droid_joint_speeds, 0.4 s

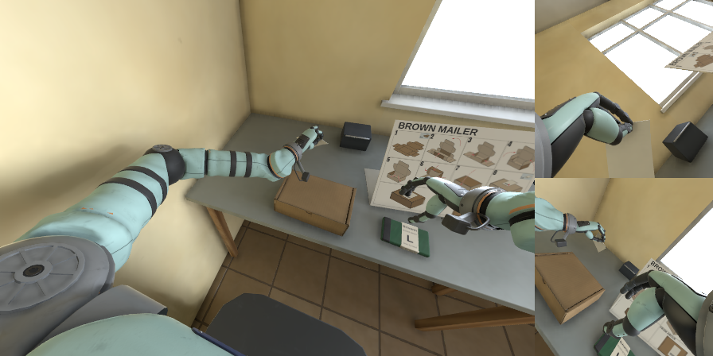R joints 36 56 -20 135 79 -97 83, 433 -165 243, 9 24 -97, 97 21 14, 52, tips 12 7 104, 18 72 106, 3 72 105. L joints 65 43 -76 85 -35 -47 136, 657 71 200, 78 -32 -53, -49 20 -85, 0, tips 13 -40 101, 18 -46 104, 1 -46 103. Torso joints 281. Base. Head 21 44. Camera 111 31 606, 60 26 -76, 36 -93 -3

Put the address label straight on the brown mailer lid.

[0.02, -0.02, -0.02, -0.03, -0.01, 0.00, -0.01, 0.35, 0.000, 0.000, 0.000, 0.000, 0.000, 0.000, 0.000, 0.000, 0.000, 0.00, -0.01, 0.00, -0.04, -0.03, 0.02, 0.02, 1.00, -0.003, 0.003, 0.003, -0.001, 0.003, -0.002, 0.000, 0.000, 0.000, 0.000, -0.140, -0.033, 0.172, 0.00, 0.00]
